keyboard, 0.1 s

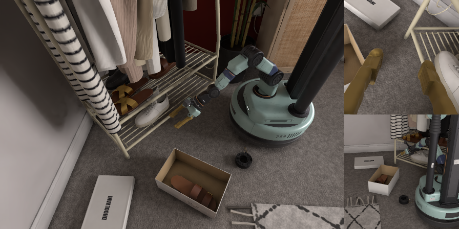R -46 698 561, -80 56 -23, -33 -9 94, 52. Camera 988, -7 76 65, 100 9 0

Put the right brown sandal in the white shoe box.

> a4 r9 w21 k1 e4 j1
